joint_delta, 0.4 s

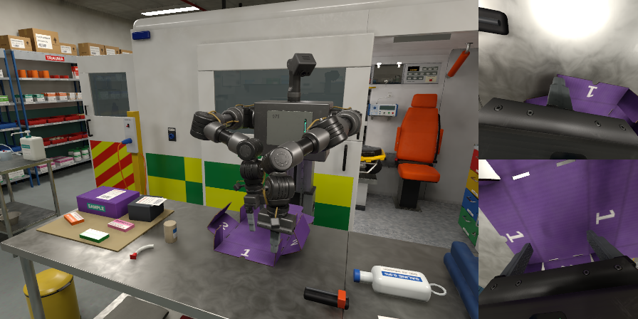R joints 92 6 -108 93 -65 1 88, 497 -18 73, 0 12 -99, -100 2 0, 104. L joints 93 -3 -124 43 -65 28 -40, 663 98 83, 0 -5 -100, -3 -100 5, 0. Torso joints 835. Base. Camera 1427 313 586, -88 -39 -26, -40 92 -1

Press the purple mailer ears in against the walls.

R458494480467523472471500 L484493491482510501497500
